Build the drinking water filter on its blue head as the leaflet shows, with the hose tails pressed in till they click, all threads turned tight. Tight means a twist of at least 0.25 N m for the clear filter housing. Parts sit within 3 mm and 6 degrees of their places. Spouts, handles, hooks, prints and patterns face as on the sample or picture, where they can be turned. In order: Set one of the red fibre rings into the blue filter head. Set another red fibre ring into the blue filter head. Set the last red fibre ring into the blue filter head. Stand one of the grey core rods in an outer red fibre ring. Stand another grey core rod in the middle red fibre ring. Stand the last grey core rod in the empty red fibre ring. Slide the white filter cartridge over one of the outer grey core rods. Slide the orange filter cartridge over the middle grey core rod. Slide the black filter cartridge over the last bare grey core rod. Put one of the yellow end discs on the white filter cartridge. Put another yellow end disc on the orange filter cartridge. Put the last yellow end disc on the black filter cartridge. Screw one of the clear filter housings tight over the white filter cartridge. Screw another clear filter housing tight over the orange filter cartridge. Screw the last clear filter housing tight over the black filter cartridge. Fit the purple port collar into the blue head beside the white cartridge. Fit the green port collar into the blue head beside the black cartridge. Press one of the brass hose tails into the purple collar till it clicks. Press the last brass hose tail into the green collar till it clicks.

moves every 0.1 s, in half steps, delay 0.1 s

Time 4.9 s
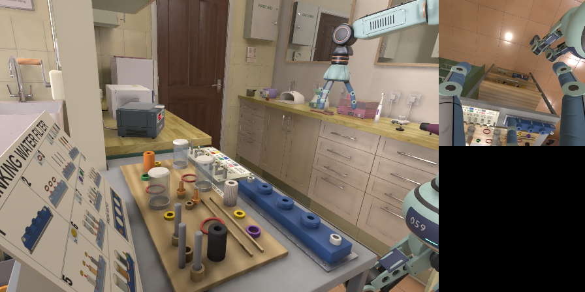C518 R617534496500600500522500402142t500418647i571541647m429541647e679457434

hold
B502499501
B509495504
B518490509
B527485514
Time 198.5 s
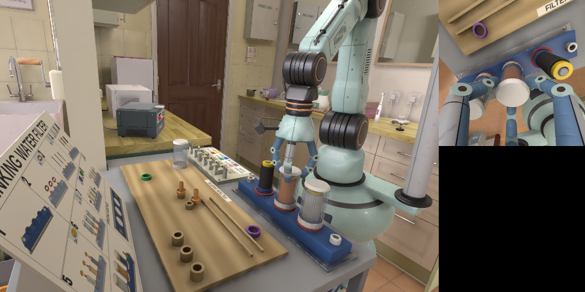C518 R552565390502600500546499589050t500468646i529519646m471516647e601454443

Rt500493500i505502500m496503500
R500500500500500500500t500496500i504501500
R500500500500492500500i502499500
R500500500500452500500
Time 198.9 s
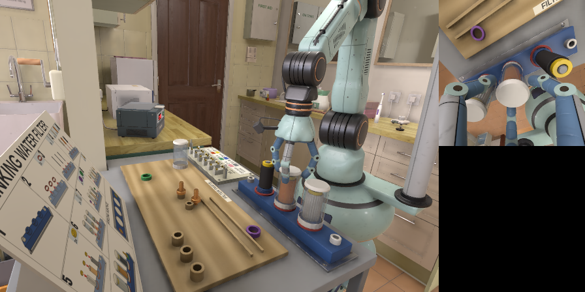C518 R552565390502600500548499587061t500461646i533521646m467518647e601454443

R500500500498410500500m500501500
R500500500498388500500
R500500500498386500500
R500500500496384499500
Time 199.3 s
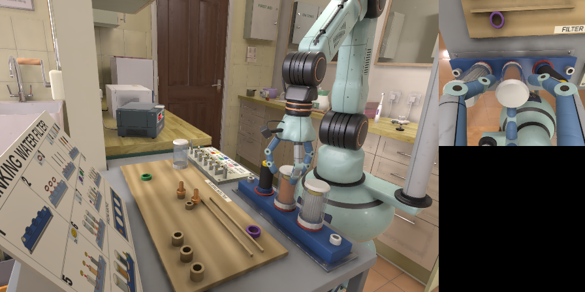C518 R552565390502600500494500600062t500461646i534519646m466519647e601454442

R500500500496384499500
R500500500498384500500
R500500500498384500500
R500500500498384500500
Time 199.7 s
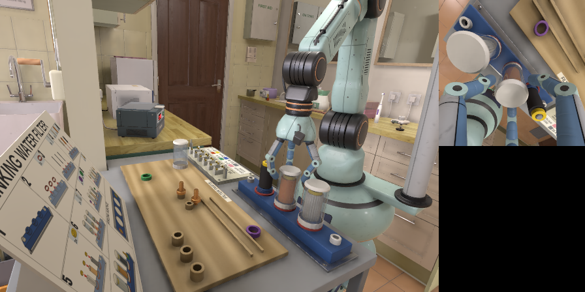C518 R552565390502600500420501559062t500461646i534519646m466520647e601454443

R502500500498384500500
R502500500496384499500
R500500500496384499500t500505500i496498500m504497500
R500500500498384500500
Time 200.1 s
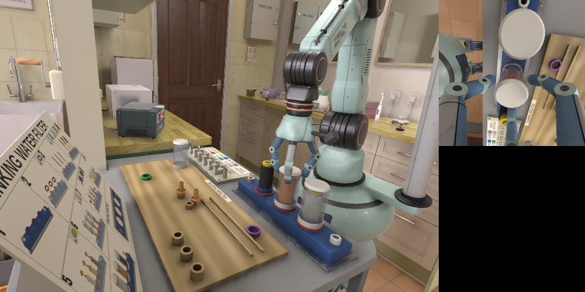C518 R552565390502600500403502477062t500461646i534519646m466520647e601454443

R500500500498390500500t500505500i496498500m504497500
R500500500498418500500t500505500i496498500m505498500
R498500500500448500500t500499500i496498500m500501500
R498500500500476500500t500499500m500501500
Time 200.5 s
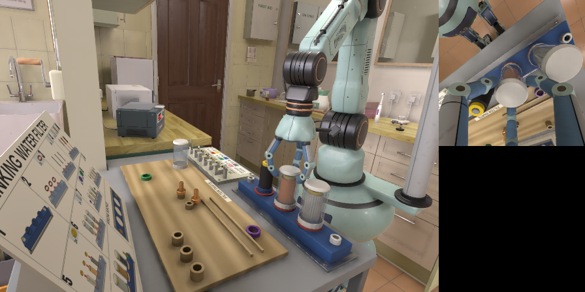C518 R552565390502600500446501416053t500466647i530517646m470517647e601454443

Rt500506499i495497499m507496498
R500500500t500517495i484491494m519489493
Rt500525490i474485487m528484486
R500500500500508500500t500526489i471483485m530483484
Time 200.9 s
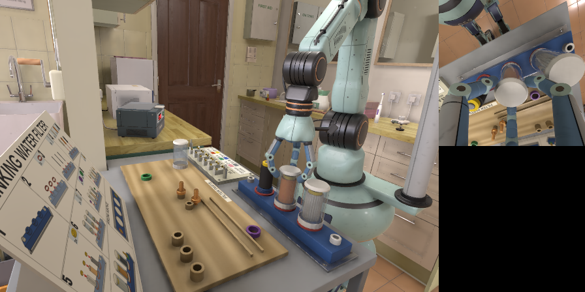C518 R552565390502600500456501410050t500466647i528516646m472516647e601454443

R500500498502542500500
R500500498502578500500
R500500498502592500500
R500500498502598500500
